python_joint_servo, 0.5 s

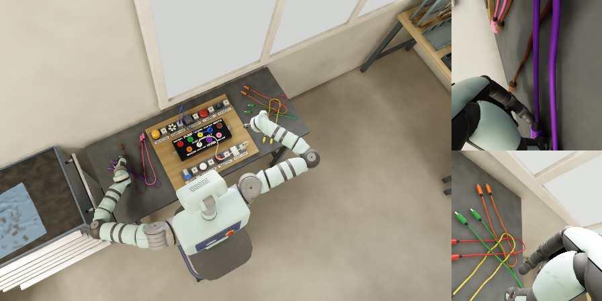R joints 117 121 -108 130 -149 103 -145, 358 -500 1061, -17 -19 -97, 77 -64 0, 11, tips 13 23 104, 13 56 105, 5 37 63. L joints 47 62 -62 99 20 -46 29, 590 296 830, 56 47 -68, -65 76 0, 10, tips 13 -23 104, 13 -55 105, 6 -36 62. Torso joints 245. Base. Camera -148 141 2694, 26 -22 -94, -47 -88 7
right.servo_j([2.050, 2.113, -1.892, 2.268, -2.609, 1.804, -2.537])
right.gripper.move(0.011)
right.move_thumb(0.013, 0.023, 0.104)
right.move_index(0.013, 0.056, 0.105)
right.move_middle(0.005, 0.037, 0.063)
left.servo_j([0.824, 1.087, -1.088, 1.720, 0.346, -0.798, 0.509])
left.gripper.move(0.010)
left.move_thumb(0.013, -0.023, 0.104)
left.move_index(0.013, -0.055, 0.105)
left.move_middle(0.006, -0.036, 0.062)
torso.move(0.245)
base.move(0.000, 0.000, 0.000)

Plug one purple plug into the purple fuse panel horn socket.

right.servo_j([2.050, 2.112, -1.893, 2.267, -2.609, 1.804, -2.537])
right.move_index(0.013, 0.056, 0.106)
left.servo_j([0.824, 1.084, -1.089, 1.715, 0.345, -0.795, 0.508])
left.gripper.move(0.005)
left.move_thumb(0.012, -0.027, 0.104)
left.move_index(0.013, -0.051, 0.105)
left.move_middle(0.005, -0.036, 0.062)
